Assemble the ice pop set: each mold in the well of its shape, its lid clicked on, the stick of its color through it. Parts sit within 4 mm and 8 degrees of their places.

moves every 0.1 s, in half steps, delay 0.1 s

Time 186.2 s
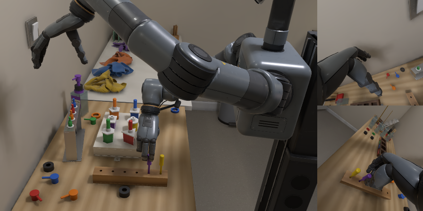C528 R501659466500600500484500401016t516529623i525562625m506563625r487540566e542630568 L436575455500600500598500520096t517513622i529394623m506393625r482393621e515553393

Rt500504500i499494500m500495500
R502504500i499494500m500495500
Rt500499500i500497500m500495500
Rt501504499i500497499m500499499
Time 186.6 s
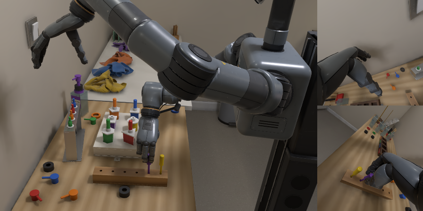C528 R501661466500600500484500401009t516531624i524556626m506557625r487540566e543631568 L436575455500600500598500520096t517513622i529394623m506393625r482393621e515553393

Rt501510497i500496498m500498498r500500498
Rt502515495i500494497m500497497r500500497
Rt502514496m500495497
Ri499493498m500494498r500500497
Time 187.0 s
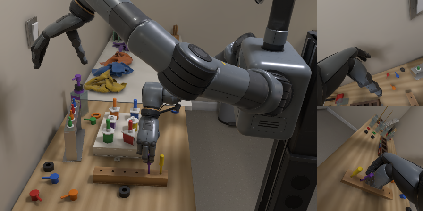C528 R501661466500600500484500401007t517533623i524556625m506557624r487540564e543631568 L436575455500600500598500520096t517513622i529394623m506393625r482393621e515553393

R500496500t501512497m500494498r500500497
R500478500i499492497
R498454502r500500497
R494428508
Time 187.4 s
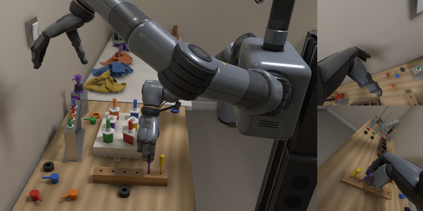C528 R501656466500600500484500401007t516533623i524555625m506557624r487540560e541630568 L436575455500600500598500520096t517513622i529394623m506393625r482393621e515553393

R488414518
R475418542r500501498
R459430567
R449440581
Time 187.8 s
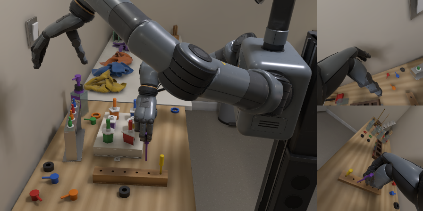C528 R497641473499600500484500401007t516533623i524555625m506557624r487541558e538625570 L436575455500600500598500520096t517513622i529394623m506393625r482393621e515553393

R448446585r500501499
R450446585
R450448585
R448448585
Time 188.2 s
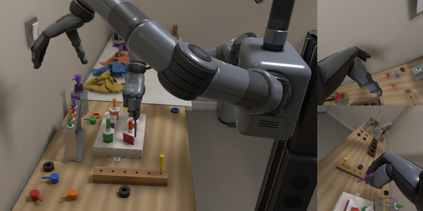C528 R486629491499600499484499401007t516533623i524555625m506557624r487542557e538617578 L436575455500600500598500520096t517513622i529394623m506393625r482393621e515553393

R448454587
R448476589
R446500591
R444520591
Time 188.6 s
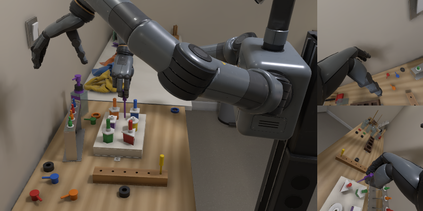C528 R474622510500600499484499401007t516533623i524555625m506557624r487542557e539611583 L436575455500600500598500520096t517513622i529394623m506393625r482393621e515553393

R446532589
R450536583
R457534573
R471530549
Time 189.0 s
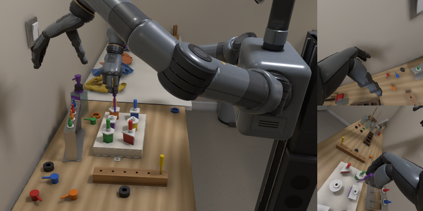C528 R462629530500600499484499401007t516533623i524555625m506557624r487542557e540610586 L436575455500600500598500520096t517513622i529394623m506393625r482393621e515553393

R484526526
R494516508
hold
hold
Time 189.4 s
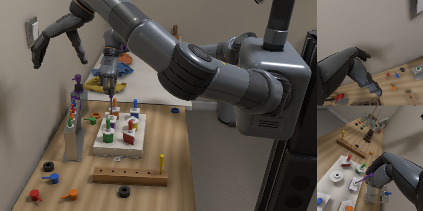C528 R459633534500600499484499401007t516533623i524555625m506557624r487542557e540610585 L436575455500600500598500520096t517513622i529394623m506393625r482393621e515553393

R502500500
hold
R502504500500500502500
R504508498500500504500
R506510498500500506500
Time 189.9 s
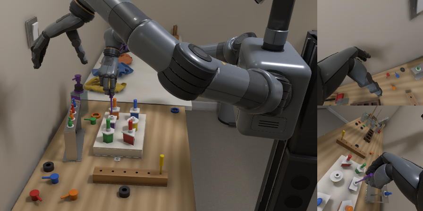C528 R460634534499600500484499401007t516533623i524555625m506557624r487542557e541611586 L436575455500600500598500520096t517513622i529394623m506393625r482393621e515553393

R504510500
R502510500500500502500
R502510500i500494498r500501499
R500512498
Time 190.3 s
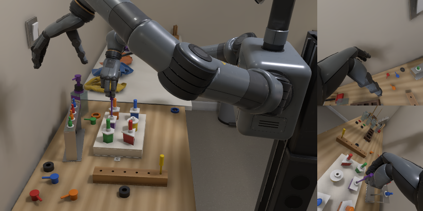C528 R460636534496600500484499401007t516533623i524555625m506557624r487542557e543612587 L437575455500600500598500520096t517513622i529394623m506393625r482393621e515553393

R500512500
R500512500
R502508500
hold
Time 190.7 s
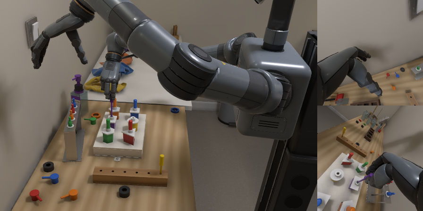C528 R460638533496600500484499401007t516533623i524556625m506557624r486543556e543613586 L436575455500600500598500520096t517513622i529394623m506393625r482393621e515553393

hold
R500510500
R500522500
R500534500
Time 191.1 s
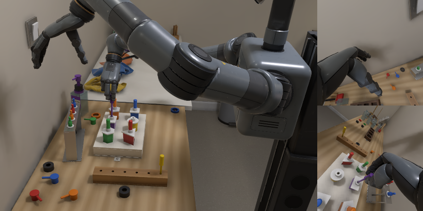C528 R460639533496600500484499401007t516533623i524556625m506557624r486543556e544614586 L436575455500600500598500520096t517513622i529394623m506393625r482393621e515553393

R500540500
R500546500
R500544500
R500538500
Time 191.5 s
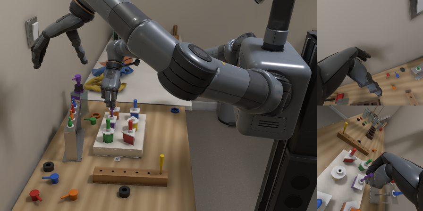C528 R460648533496600500484499401007t516533623i524556625m506557624r486543556e545617586 L436575455500600500598500520096t517513622i529394623m506393625r482393621e515553393

R502530500
R502520500
R500510500
R500504500
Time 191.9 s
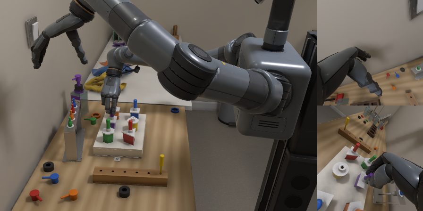C528 R460655533496600500484499401007t516533623i524556625m506557624r486543556e546619585 L436575455500600500598500520096t517513622i529394623m506393625r482393621e515553393

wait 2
R500502500t501506499i500497499m500497499
Rt500499500i500499500m500499500
Ri500501500m500501500
Rt500499500i500502500m500502500
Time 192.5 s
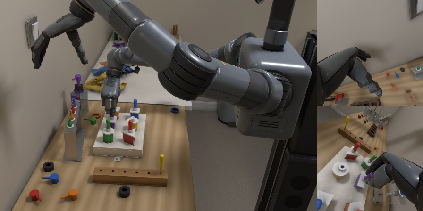C528 R460655533496600500484499401009t516531624i524556625m506558625r486543556e546619585 L437575455500600500598500520096t517513622i529394623m506393625r482393621e515553393

Rt500499500i500503500m500503500
Rt500498500i500503500m500503500
Rt500491500i501511500m500510500r500499504
Ri501511500r500497506
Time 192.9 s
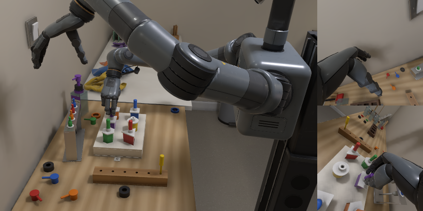C528 R460655533496600500484499401014t516530624i525559625m506561625r486543556e546619585 L436575455500600500598500520096t517513622i529394623m506393625r482393621e515553393

Rt500496500r500497507
Rr500499506
Rr500500504
Rr500501503
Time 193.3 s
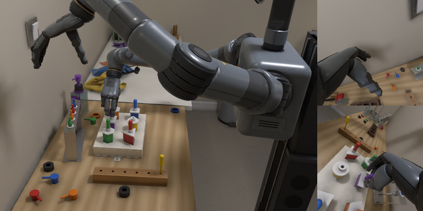C528 R460655533496600500484499401029t516524624i526570625m506569625r487540564e546619585 L436575455500600500598500520096t517513622i529394623m506393625r482393621e515553393

R500488500r500500502
R500468500
R504448494
R512438482500496500500
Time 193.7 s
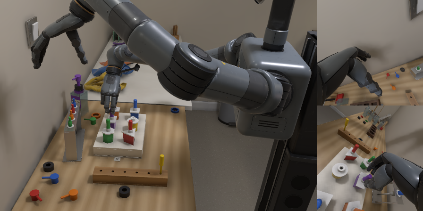C528 R460649533496600500484499401029t516524624i526570625m506569625r487540567e545618585 L436575455500600500598500520096t517513622i529394623m506393625r482393621e515553393

R525450460500494500500
R541472431500494498500
R554492413500492498500
R558500409500490498500
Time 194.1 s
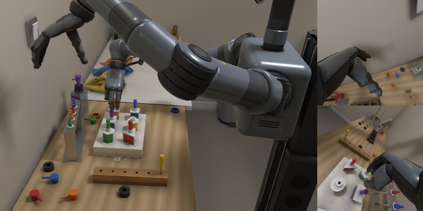C528 R469642520496600500489499401029t516524624i526570625m506569625r487540567e545618585 L436575455500600500598500520096t517513622i529394623m506393625r482393621e515553393

R560504409500490498500
R562506411500492498500
R564508411500492498500
R564508413500490498500
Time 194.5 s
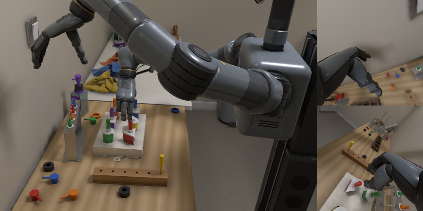C528 R482643500498600500496500400029t516524624i526570625m506569625r487540567e544622581 L436575455500600500598500520096t517513622i529394623m506393625r482393621e515553393

R566508413498490498500
R568508413498490498500
R570510415500492498500
R570510417500492500500
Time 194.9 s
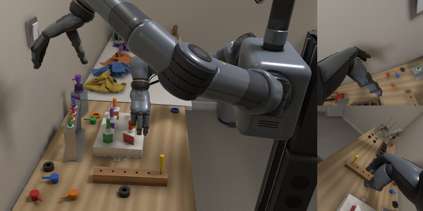C528 R497645482499600500503500400029t516524624i526570625m506569625r487540567e542626575 L436575455500600500598500520096t517513622i529394623m506393625r482393621e515553393

R569514423498492500500
R563518433498492498500
R547522451500492498500
R526526474
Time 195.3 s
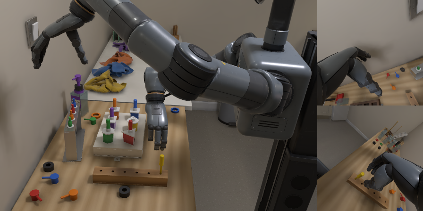C528 R510649467500600500509500400029t516524624i526570625m506569625r487540567e541630568 L437575455500600500598500520096t517513622i529394623m506393625r482393621e515553393

R510524490500498500500
hold
R500502500
hold
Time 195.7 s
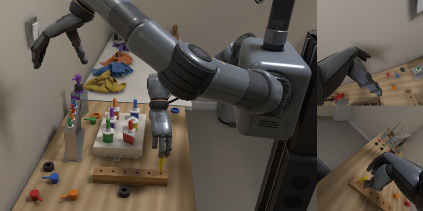C528 R511652466500600500510500400029t516524624i526570625m506569625r487540567e542631567 L436575455500600500598500520096t517513622i529394623m506393625r482393621e515553393

hold
R498510500t500505500i499494500m500495500
R498522500498498500500
R500530500t500505500i499493500m500494500
R500534502t500504500i499493500m500494500
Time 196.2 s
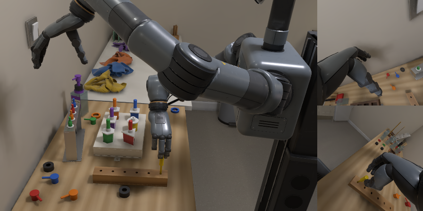C528 R511655466500600499510499401020t516528624i525565625m506565625r487540567e543632567 L436575455500600500598500520096t517513622i529394623m506393625r482393621e515553393

R500530502t500504500i499493500m500494500
R500522500t500504500i499493500m500494500
Rt500504500i499493499m500494500
Rt500501499i500497499m500499499
